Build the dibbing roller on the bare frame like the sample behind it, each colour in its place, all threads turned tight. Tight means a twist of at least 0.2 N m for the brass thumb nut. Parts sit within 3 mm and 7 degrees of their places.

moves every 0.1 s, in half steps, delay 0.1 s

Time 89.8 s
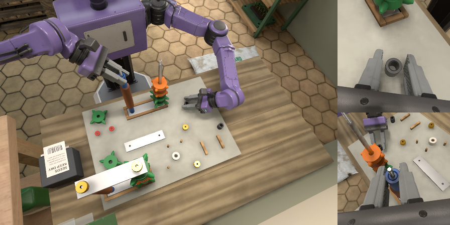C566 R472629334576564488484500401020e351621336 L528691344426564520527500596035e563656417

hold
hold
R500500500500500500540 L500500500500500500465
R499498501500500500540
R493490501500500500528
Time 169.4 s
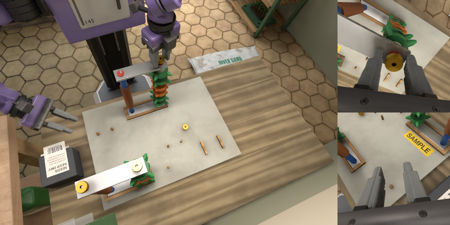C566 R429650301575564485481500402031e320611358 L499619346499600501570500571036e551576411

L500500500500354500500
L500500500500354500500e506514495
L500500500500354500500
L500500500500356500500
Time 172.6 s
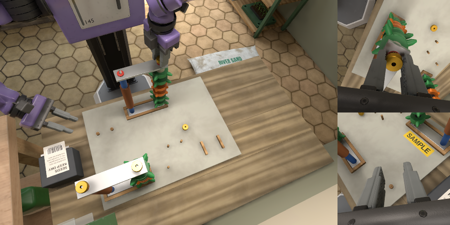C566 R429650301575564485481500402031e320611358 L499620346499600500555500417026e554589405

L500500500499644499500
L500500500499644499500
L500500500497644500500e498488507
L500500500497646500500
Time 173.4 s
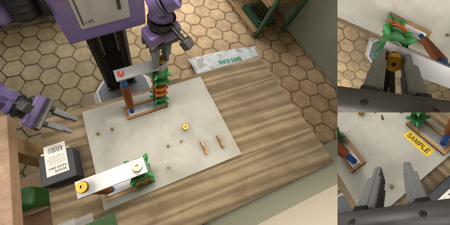C566 R429650301575564485481500402031e320611358 L499620346500600501412500452026e553583408

L499500499499644501500
L499500499497646503500
L499500499497646503500
L499500499499646501500
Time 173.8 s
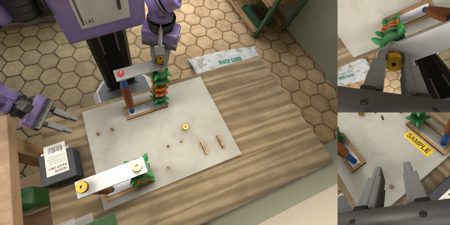C566 R429650301575564485481500402031e320611358 L499620346500600500405500532026e552580409

L499500499499644501500e500494503
L499500499499644501500
L499500499499644501500
L499500501499646501500
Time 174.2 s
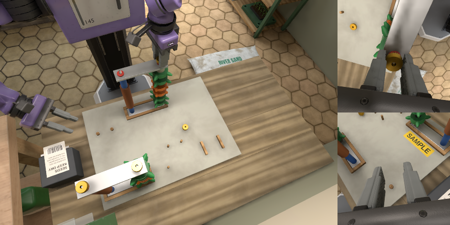C566 R429650301575564485481500402031e320611358 L499620346500600500460500592026e552578410

L499500501499646501500
L499500499499646501500
L499500499500644500500
L499500499499644501500
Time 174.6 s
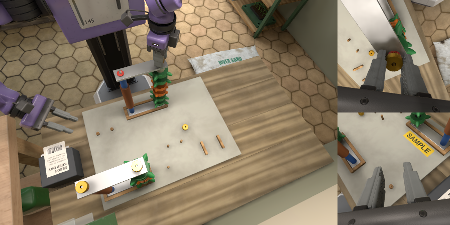C566 R429650301575564485481500402031e320611358 L499620346499600500541500591026e551576411

L500500500499638501500
L500500500499600501500
hold
L500500500499520501500
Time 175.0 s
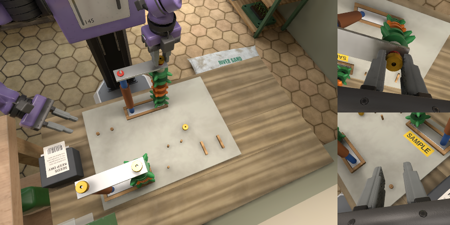C566 R429650301575564485481500402031e320611358 L499620346500600501590500543026e550574412

hold
hold
hold
L499500499499454501510e506512497
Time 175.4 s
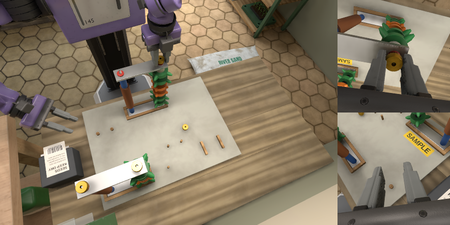C566 R429650301575564485481500402031e320611358 L499620346500600501592500539026e550574412

L499500499499406501500
L500500500499370501500
L500500500499358501500
L500500500500356500500
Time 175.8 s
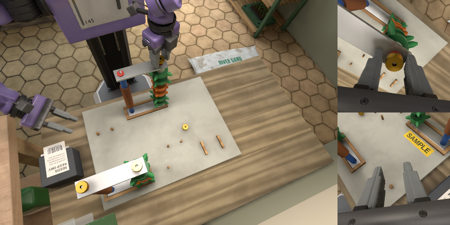C566 R429650301575564485481500402031e320611358 L499620346499600500562501578036e551576411

L500500500500356500500
L500500500501356501500
L500500500501356501500e506516495
L500500500501354501500
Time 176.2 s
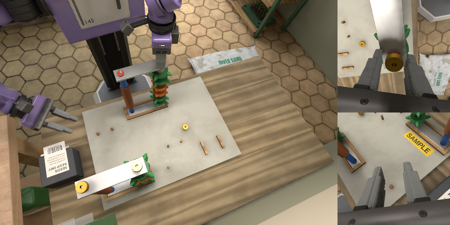C566 R429650301575564485481500402031e320611358 L499620346500600499485500599036e551577411

L500500500500354500500
L500500500500354500500
L500500500500356500500
L499500501501356501500
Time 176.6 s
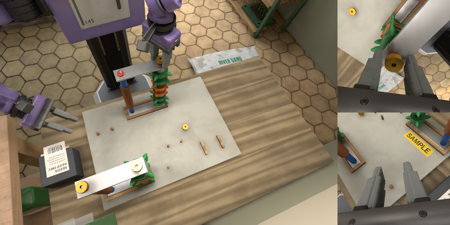C566 R429650301575564485481500402031e320611358 L499620345500600499417500555036e552579410

L501500501501356501500
L501500501501354501500
L500500500500354500500e505518493
L500500500500354500500
